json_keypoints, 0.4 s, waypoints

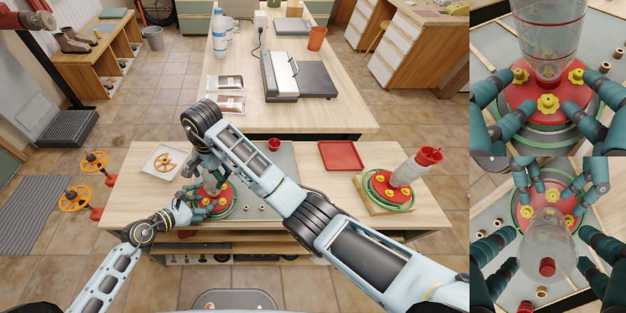R 447 70 172, 0 0 -100, 52 85 0, 60, tips 19 -38 130, 19 38 131, -19 39 131, -19 -38 131. L 418 101 72, 64 -62 -45, -70 -72 -1, 66, tips 19 42 131, 19 -41 131, -19 -20 132, -19 23 130. Base. Head 0 53. Camera 125 2 685, 61 0 -80, 0 -100 0
{"right": {"points": [447.3, 70.4, 291.7, 426.6, 36.5, 171.7, 468.1, 104.4, 171.7], "thumb": [18.9, -38.0, 130.3], "index": [18.6, 37.8, 130.9], "middle": [-18.6, 38.6, 130.9], "ring": [-18.6, -38.1, 130.7]}, "left": {"points": [340.7, 175.2, 125.7, 387.7, 69.6, 71.7, 448.1, 131.4, 72.6], "thumb": [18.6, 41.5, 131.3], "index": [18.6, -41.0, 131.2], "middle": [-18.6, -19.8, 131.6], "ring": [-18.6, 23.1, 130.3]}, "base": [0.0, 0.0, 0.000], "head": [-0.001, 0.920]}

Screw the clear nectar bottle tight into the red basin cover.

{"right": {"points": [448.9, 70.9, 291.8, 453.1, 31.0, 171.9, 443.9, 110.6, 171.8], "thumb": [18.9, -38.0, 131.3], "index": [18.6, 38.1, 130.9], "middle": [-18.6, 38.1, 131.0], "ring": [-18.6, -38.7, 130.7]}, "left": {"points": [341.1, 173.8, 120.4, 386.6, 67.9, 65.8, 447.6, 129.6, 66.0], "thumb": [18.6, 41.7, 131.3], "index": [18.6, -41.3, 131.2], "middle": [-18.6, -18.1, 132.4], "ring": [-18.6, 23.6, 130.2]}, "base": [-0.1, -0.1, 0.000]}
